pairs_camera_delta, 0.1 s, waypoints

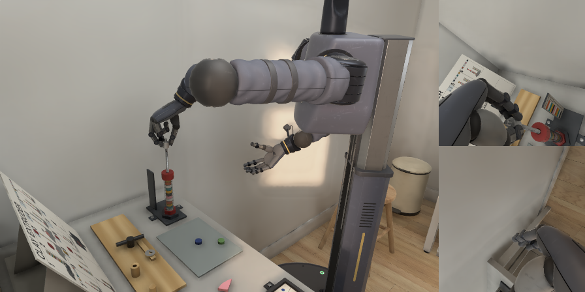R 124 39 1337, -97 -2 -25, -18 78 60, 96, tips 15 -12 123, 21 106 124, 4 106 125, -13 107 122, -28 104 102. L -163 -14 1006, -1 94 35, 100 -2 8, 7, tips 16 -34 124, 24 -52 124, 6 -60 125, -10 -43 56, -22 -42 51. Base. Camera 638, 0 -93 -38

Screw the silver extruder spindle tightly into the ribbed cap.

R: position x=+0 y=+0 z=+0 rotation rx=+0.1 ry=-0.1 rz=+0.2 thumb thumb_x=+0 thumb_y=+0 thumb_z=+0 | L: position x=+0 y=+2 z=+1 grip=-7 thumb thumb_x=+0 thumb_y=-13 thumb_z=-4 index index_x=-1 index_y=+1 index_z=-1 middle middle_x=-1 middle_y=+10 middle_z=-5 ring ring_x=+0 ring_y=+0 ring_z=+0 little little_x=+1 little_y=+0 little_z=+0 | base forward=+0 left=+0 turn_left=+0.0
